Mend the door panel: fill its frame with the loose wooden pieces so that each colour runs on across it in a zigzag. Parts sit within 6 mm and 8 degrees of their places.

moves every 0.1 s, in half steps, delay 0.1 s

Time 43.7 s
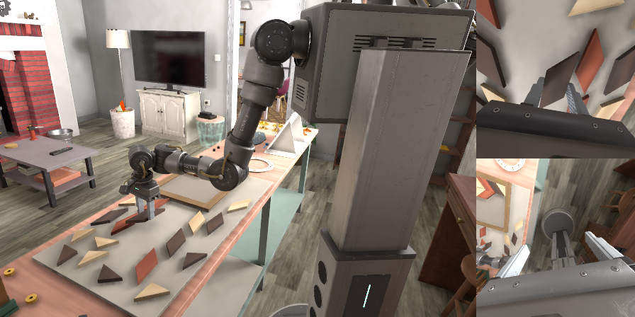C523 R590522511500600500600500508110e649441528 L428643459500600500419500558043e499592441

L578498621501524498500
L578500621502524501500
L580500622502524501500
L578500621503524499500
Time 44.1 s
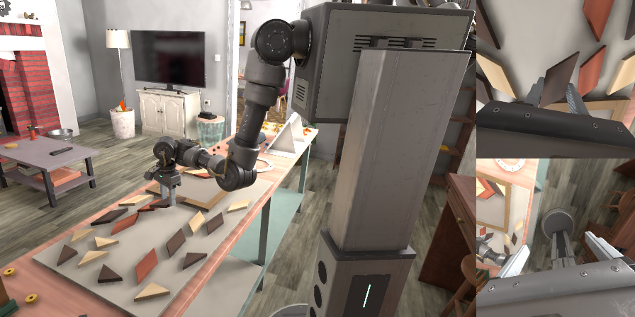C523 R590522511500600500600500508110e649441528 L443643482500600499429500571043e504593442

L578500621501526498500
L578500623501526498500
L578500621500524500500
L578500623502524501500
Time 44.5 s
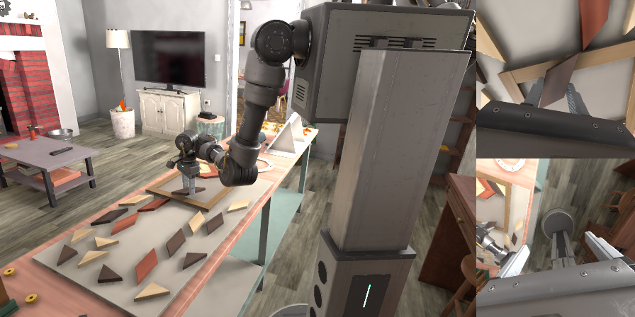C523 R590522511500600500600500508110e649441528 L459644505500600499442501582043e505593449

L578502623502524501500
L578502623503524499500
L575504618501524498500
L568504604500522500500
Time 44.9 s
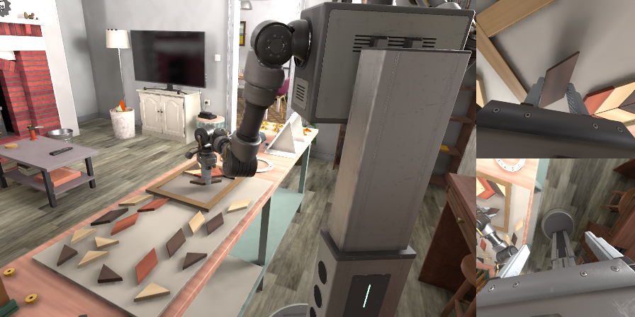C523 R590522511500600500600500508110e649440528 L474644529500600500456500590043e507591463

L556504585500518500500
L535502554502510501500
L518502530503506499500
L507500511
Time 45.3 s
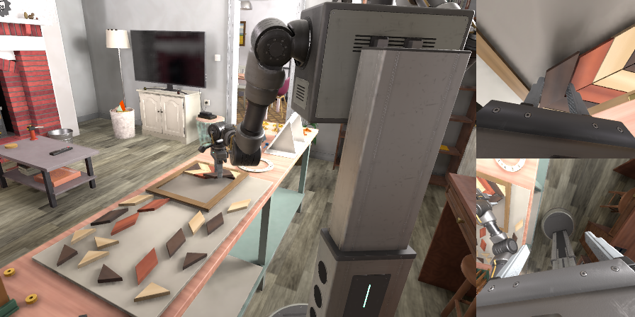C523 R590522511500600500600500508110e649440528 L485645546500600499467500594043e512588477

hold
hold
hold
hold
L501500498
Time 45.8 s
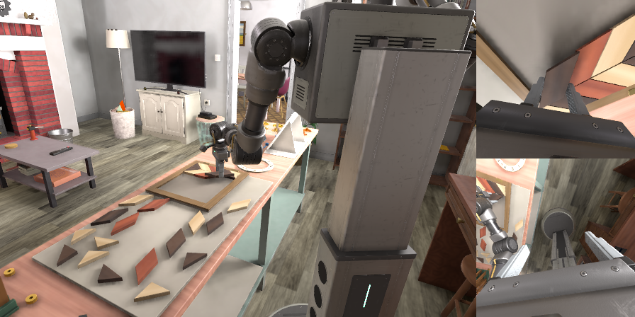C523 R590522511500600500600500508110e649441528 L486645548500600500468500595043e513588478

hold
hold
hold
L500504500
L502506501
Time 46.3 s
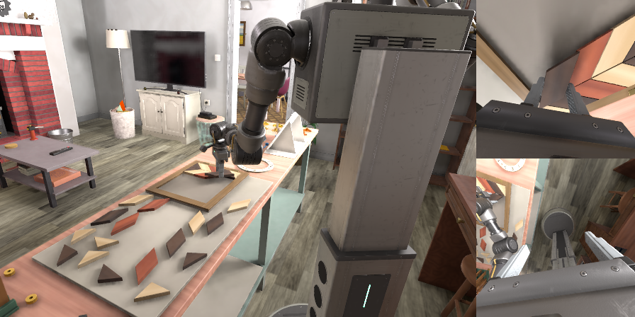C523 R590522511500600500600500508110e649441528 L486645548500600500468500595043e513588478

L502510501
L500510500
L500512500
L501510503
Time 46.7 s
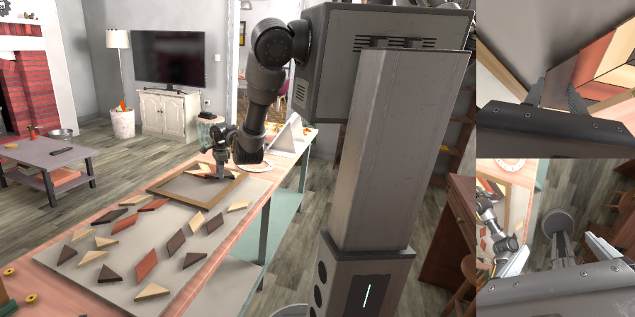C523 R590522511500600500600500508110e649441528 L486647548500600500468500595043e514588479

L503508503
L501504503
hold
L500500500500500500513
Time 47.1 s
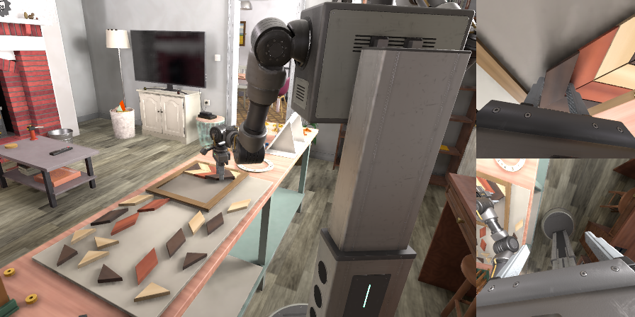C523 R590522511500600500600500508110e649441528 L486649548500600500468500595043e515587479

L500500500
hold
hold
L500498500
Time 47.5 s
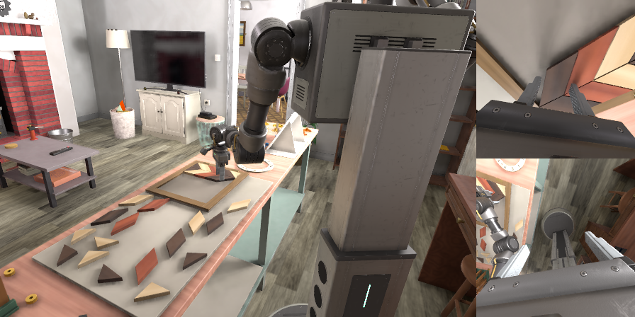C523 R590522511500600500600500508110e649441528 L486649548500600500468500595056e515587480

L500494500
L500488500
L499482497
L494478493500504500500
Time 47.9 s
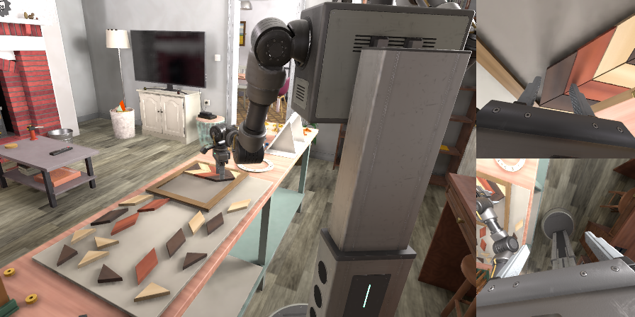C523 R590522511500600500600500508110e649441528 L486647548500600500468500595056e514587479

L479478477500514500500
L458480459500526500503
L433484434500540500500
L416488417500552500500
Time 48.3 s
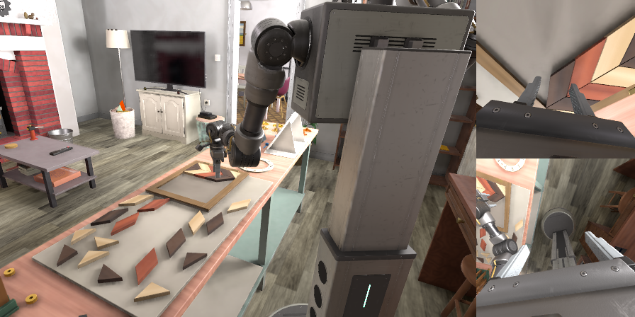C523 R590522511500600500600500508110e649441528 L481643543500600500480500598056e510589475

L405490407500560500500
L402492403500562500500
L400494403499564502500
L401498401497562501500
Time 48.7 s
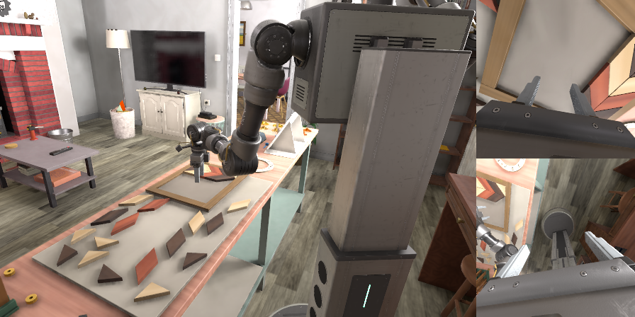C523 R590522511500600500600500508110e649441528 L462641525500600501519499598059e507591464

L401498401497564501500
L400496403500562500500
L398494402500564500500
L400492403499564502500
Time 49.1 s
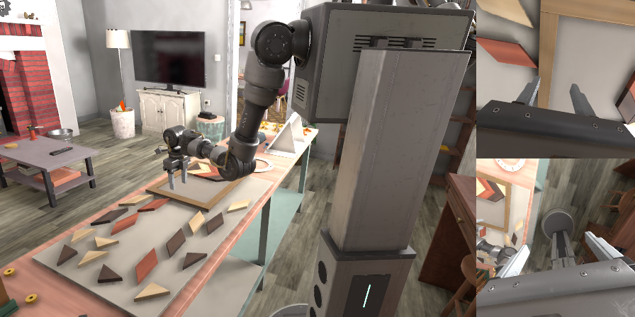C523 R590522511500600500600500508110e649441528 L443640506500600501558499581059e504592458

L400488403499564502500
L401484401499564502500
L400482403499562502500
L401482401497562501500
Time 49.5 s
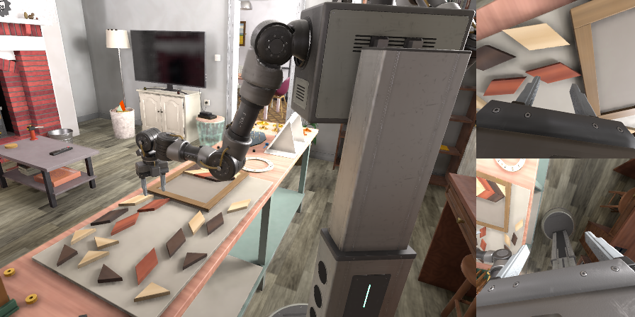C523 R590522511500600500600500508110e649441528 L423638487500600501587500549059e496590457

L400484403498562499500
L401486401500564500500
L400488403500564500500
L400488403499562502500
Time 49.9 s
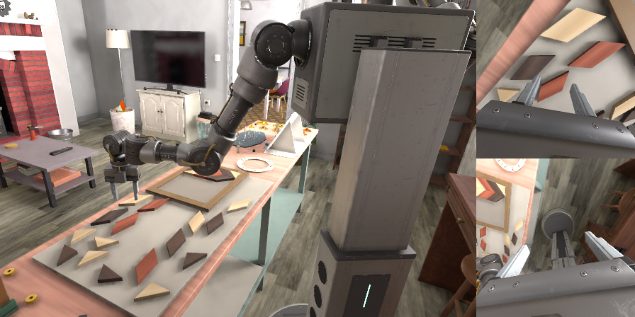C523 R590522511500600500600500508110e649441528 L404635467501600501600499508059e481584454

L402488403499562502500
L404488404499562502500
L416490415499554502500
L430492431499544502500
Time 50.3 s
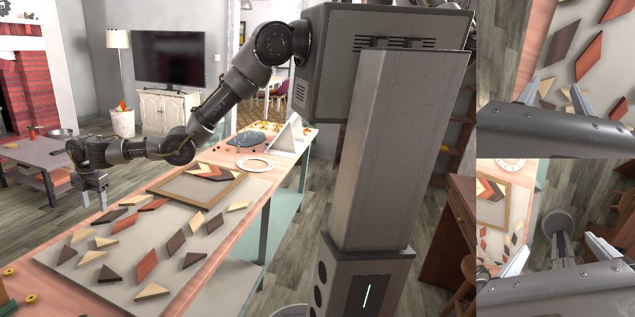C523 R590522511500600500600500508110e650441528 L384633449500600500594500467059e462572443

L457494456500528500500
L477494476500516500500
L493498491
hold
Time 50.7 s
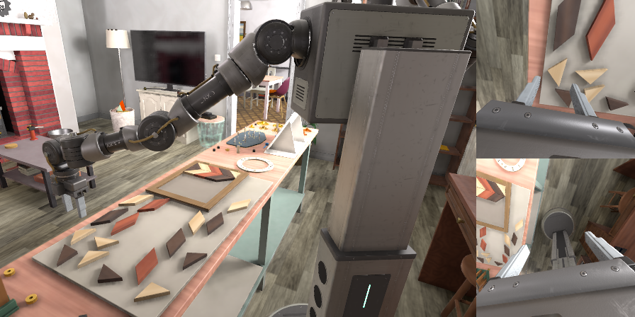C523 R590522511500600500600500508110e650441528 L376632441501600500587500450059e450559436

hold
hold
hold
R500504500 L500504500
R502518501e500518500 L500518500e502520501
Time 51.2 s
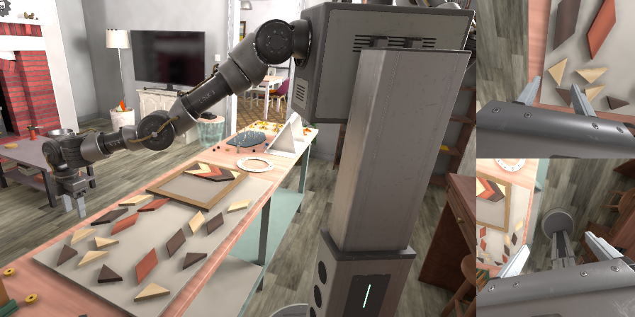C523 R590522511500600500600500508110e649441528 L376632440500600500587500450059e450558436

R502536501e500536500 L500534500e502540501
R500550500e500550500 L502552501e502552501
R499552502e499550502 L500552500e498546499
R500550500e499548502 L500552500e498546499
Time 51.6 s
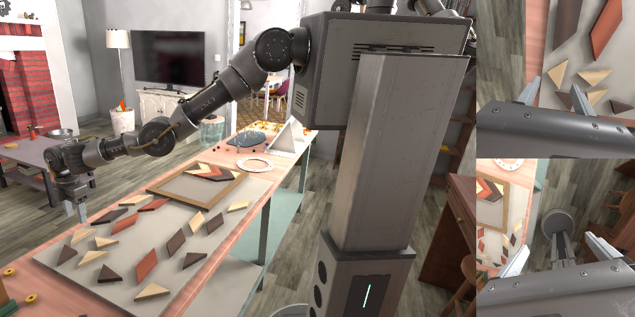C523 R590528511500600500600500508110e649446528 L376638440500600500587500451059e450564436

R501540498e503542497 L500538500e503550499
R501520498 L500518500
hold
hold
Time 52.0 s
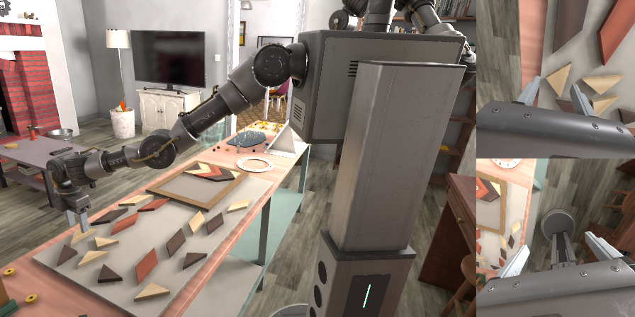C523 R590536511500600500600500508110e649454528 L376647440500600500587500450059e450573436

hold
hold
hold
L500510500
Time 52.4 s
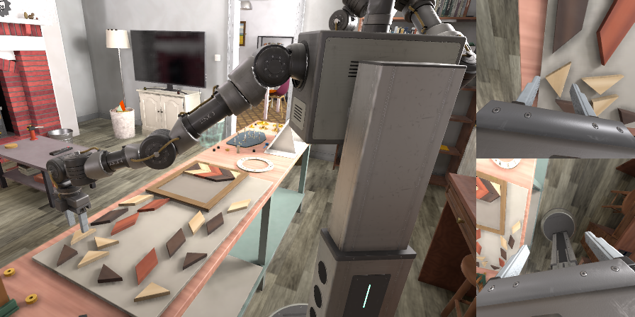C523 R590536511500600500600500508110e649454528 L376646440500600500587500451059e450572436

L501520498499500502500
L501530498
L500532500
L500522500
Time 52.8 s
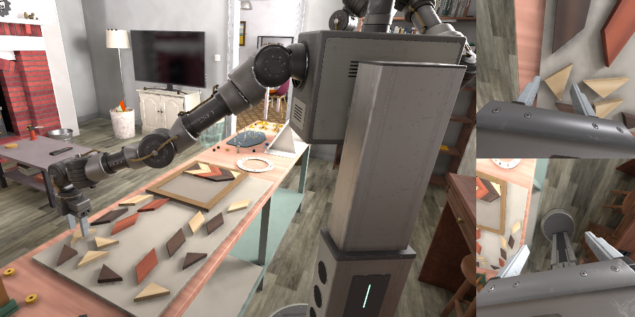C523 R590536511500600500600500508110e649454528 L376651440500600500587500451059e449572436

L500512500
R502500501
hold
hold
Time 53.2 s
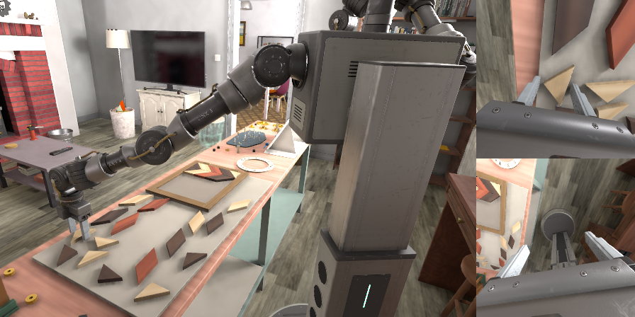C523 R590536511500600500600500508110e649454528 L376653440500600500587500450059e448570436

L500500500500500500480
L500500500
hold
hold
hold
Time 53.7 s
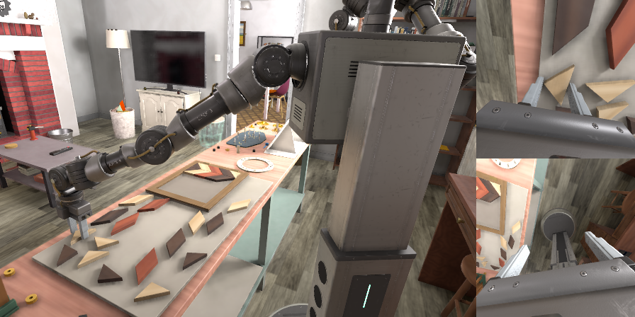C523 R590536511500600500600500508110e650454528 L376653440499600500587500450043e447569436

hold
L500500500500500500495
hold
hold
L502498501
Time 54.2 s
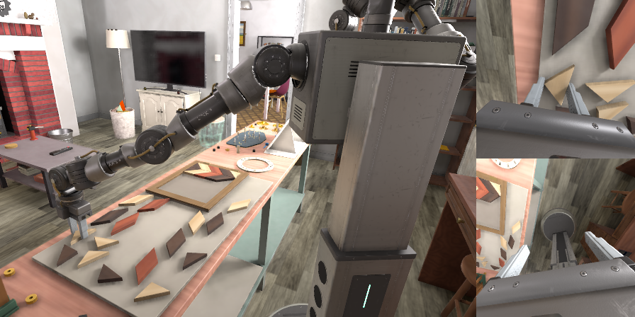C523 R590536511500600500600500508110e650454528 L376653440500600500587500450043e447569436

R500490500e500490500 L502488501e503494499
R500474500e500474500 L501472498e500476500
R500456500e501458498 L501454498e500460500
R503448499e501450498 L503448499e503456499
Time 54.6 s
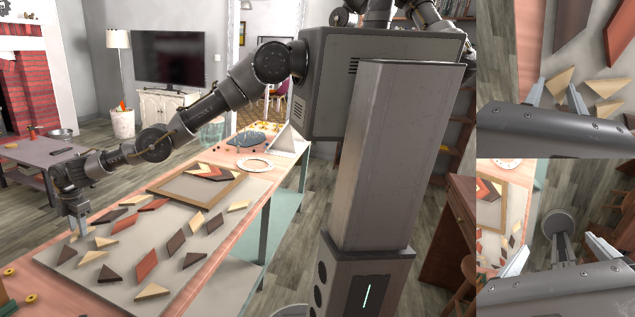C523 R590533511500600500600500508110e650452528 L376649440500600500587500451043e448568436

R503446499e501450498 L502446501e503454499
R503454499e499454502 L502454501e497450501
R500470500e499468504 L500470500e497458503
hold
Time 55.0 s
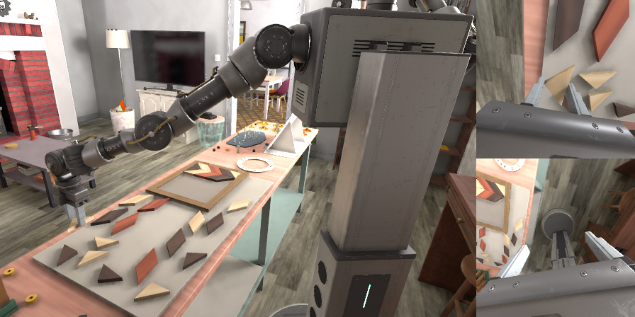C523 R590523511500600500600500508110e650443528 L376640440500600500587500450043e448559436

hold
hold
hold
hold
L505498504500496500500
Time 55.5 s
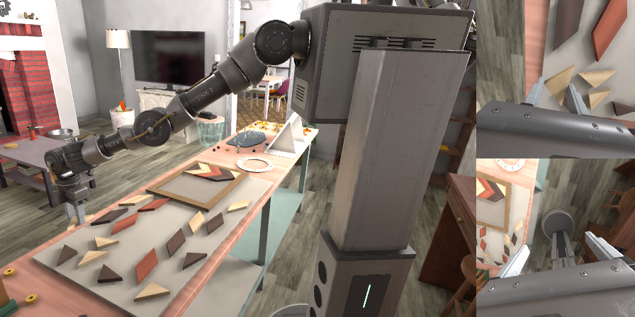C523 R590522511500600500600500508110e649441528 L376639440500600500587500450043e448556436

L513500511501492498500
L534502528501480498500
L557502547500468500500
L582504565500454500500
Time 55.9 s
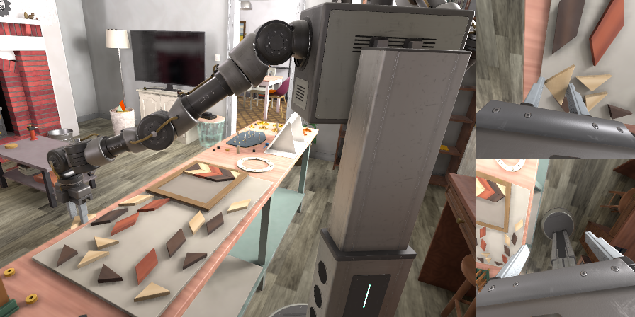C523 R590522511500600500600500508110e649441528 L379639442500600500590500456043e451561437

L598504581500444500500
L608504588500440500500
L609506590501438498500
L609506590501438498500
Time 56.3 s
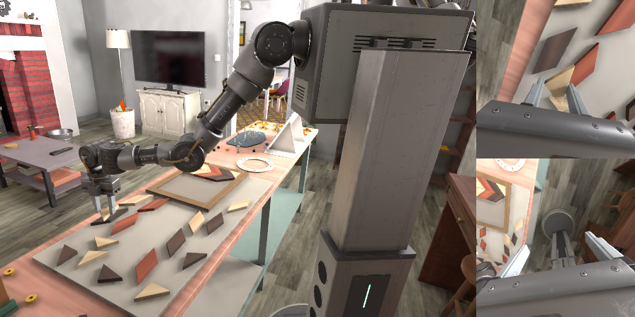C523 R590522511500600500600500508110e649441528 L396640456499600500599501489043e472579446

L607506591501438498500
L607506589500438500500
L607504589500438500500
L606504589501440498500
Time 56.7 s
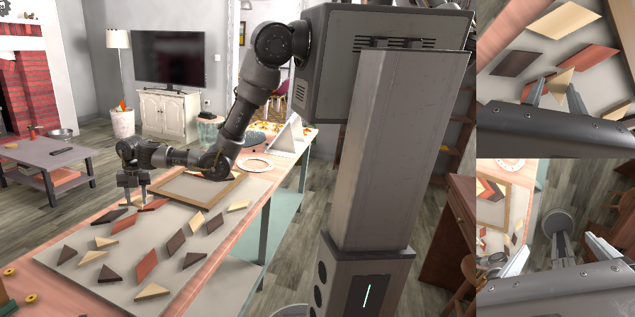C523 R590522511500600500600500508110e649441528 L417641474500600500595500531043e492589453

L607506589501438498500
L606506587501438498500
L606506587500438500500
L606506589502438501500
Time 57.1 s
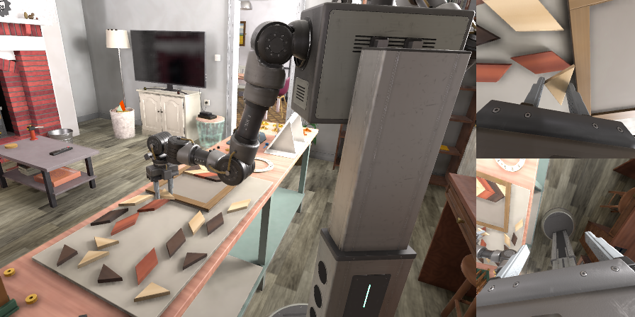C523 R590522511500600500600500508110e649441528 L437642491500600499575500567043e505593453

L604506588502438501500
L606504589503438499500
L606504587501438498500
L604504586501438498500
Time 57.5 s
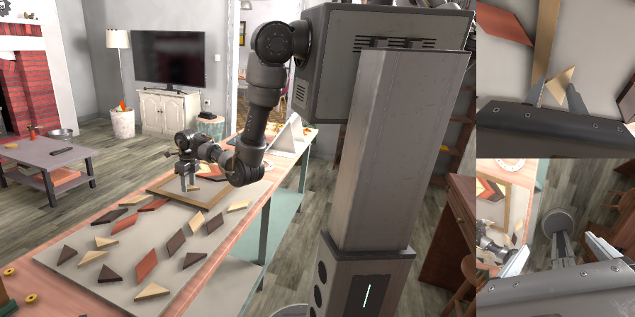C523 R590522511500600500600500508110e649441528 L458643509499600500541500591043e511594452

L604504588501440498500
L604504588501440498500
L601504585500440500500
L591504577500446500500
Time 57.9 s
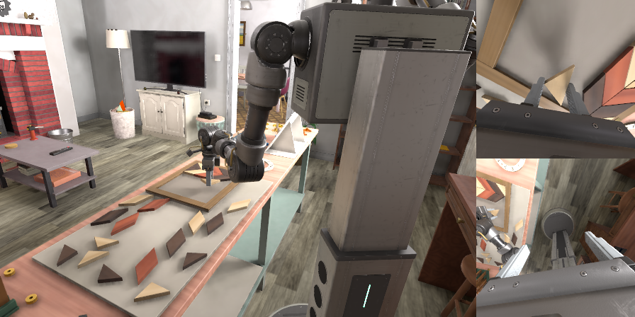C523 R590522511500600500600500508110e649441528 L479644526500600500501500600043e512593457

L573502562500456500500
L548502542503470499500
L526500522503484499500
hold
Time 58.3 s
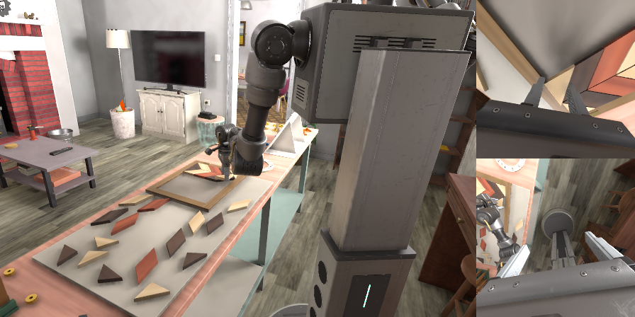C523 R590522511500600500600500508110e649441528 L494645538500600500470500596043e513592466

L502498501
hold
hold
hold
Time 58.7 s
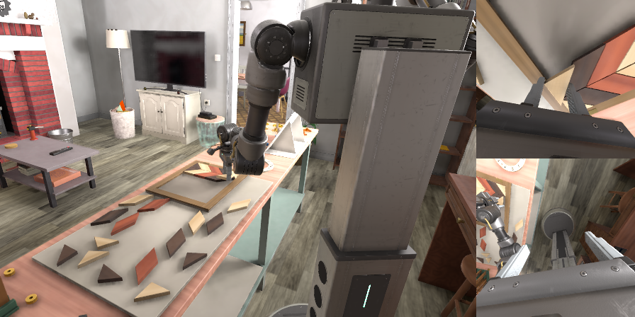C523 R590522511500600500600500508110e649441528 L495645539500600501468500595043e514592466

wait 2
L500504500
L500508500497500501500
L500512500
L500512500
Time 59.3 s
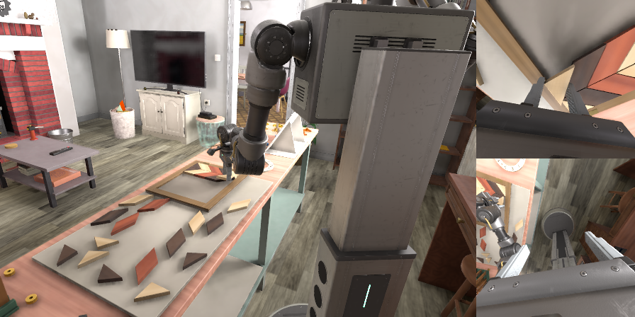C523 R590522511500600500600500508110e649441528 L495645539500600500468500595043e514592467

L502514501
L502512501
L502508501
L501504503
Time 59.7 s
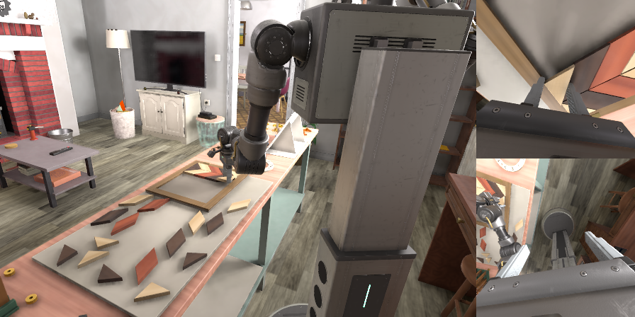C523 R590522511500600500600500508110e649441528 L495648539500600499468501595043e515592467

hold
L501500503500500500514
hold
hold
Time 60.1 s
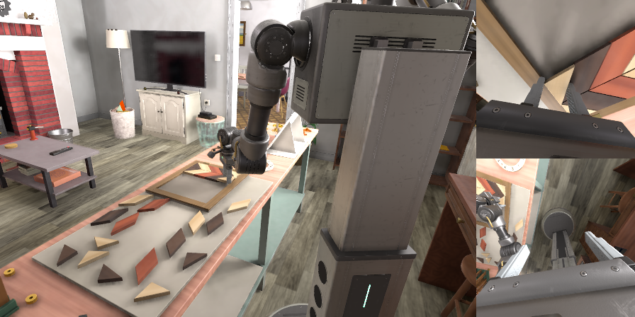C523 R590522511500600500600500508110e649441528 L495649540500600499468501595043e516592468

hold
hold
L501494498
L501488498
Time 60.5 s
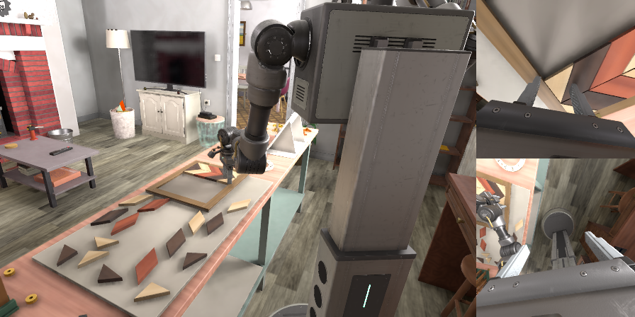C523 R590522511500600500600500508110e649441528 L495649540500600499468501595057e516592468

L497482497
L493478491
L479480475500498500500
L464484454500496500503
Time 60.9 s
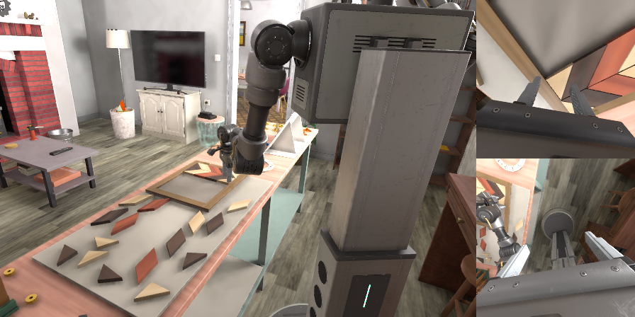C523 R590522511500600500600500508110e649441528 L494645539500600499468500595057e514592467

L443492425500492500500
L425496404500490500500
L413500390500488500500
L412500388500488500500
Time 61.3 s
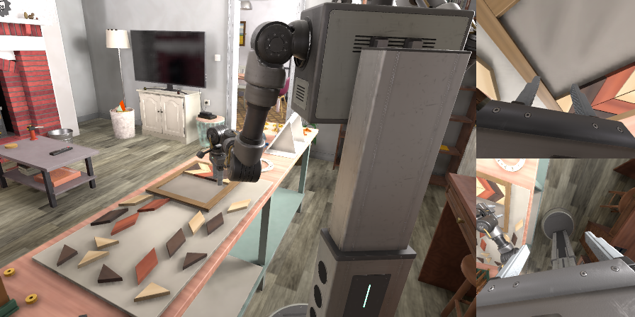C523 R590522511500600500600500508110e649441528 L483643524500600500463500593060e510593456

L412500388500488500500
L414500389500488500500
L412500386500488500500
L411500385497488501500
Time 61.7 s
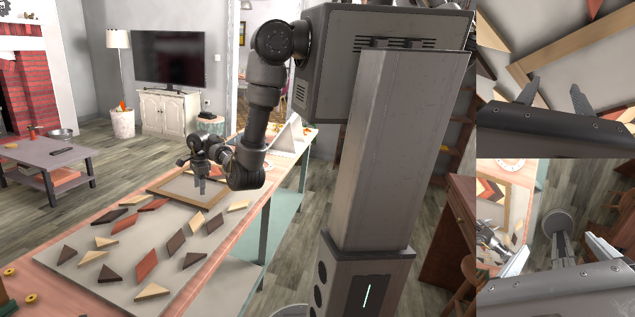C523 R590522511500600500600500508110e650441528 L465643502500600501456500590060e511594444

L412500388497488501500
L410500387497488501500
L411500385500488500500
L412500388500488500500
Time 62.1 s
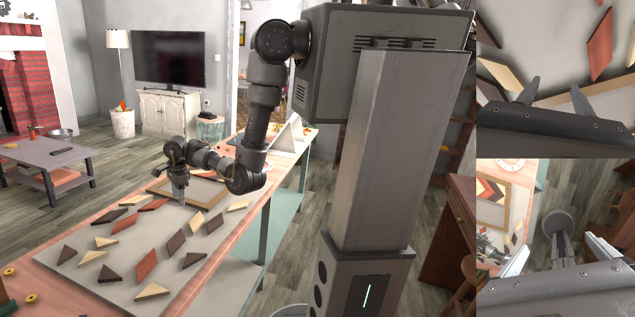C523 R590522511500600500600500508110e649441528 L448643479500600500449500586060e511594439

L411500385499488502500
L412502388497488501500
L411502390497488501500
L411502390498488499500
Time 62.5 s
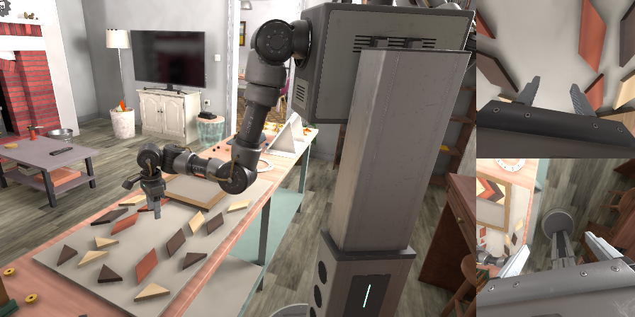C523 R590522511500600500600500508110e649441528 L431643457500600500442500581060e505593440

L410502387500488500500
L411504390500488500500
L411508390499488502500
L413510390497488501500
